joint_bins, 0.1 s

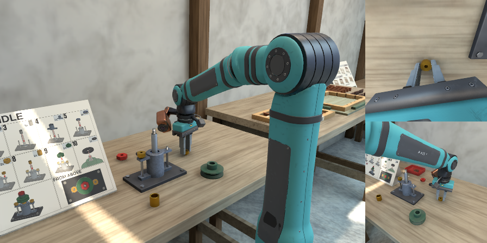R joints 7 -5 117 0 67 -28, 579 -68 21, 0 0 -100, -35 93 0, 27. Base. Camera -325 541 489, 80 -52 -31, -55 -84 0

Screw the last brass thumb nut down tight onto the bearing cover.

126 125 125 128 135 105 1 128 128 128
